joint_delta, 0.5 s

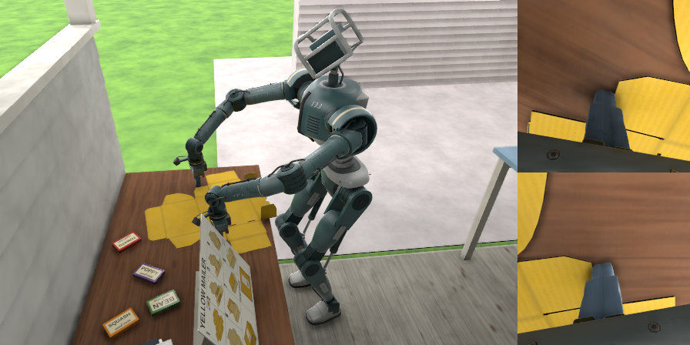R joints 79 23 -108 58 91 -66 35, 568 -190 792, 1 -3 -100, 4 -100 3, 0. L joints 79 26 -109 63 90 -67 41, 554 211 793, -1 6 -100, 4 -100 -6, 0. Torso joints 411. Base. Camera 742 1297 1839, -25 -79 -56, -95 30 0

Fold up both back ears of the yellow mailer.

R505510502521500501514500 L498500508504508504489501 B500500500
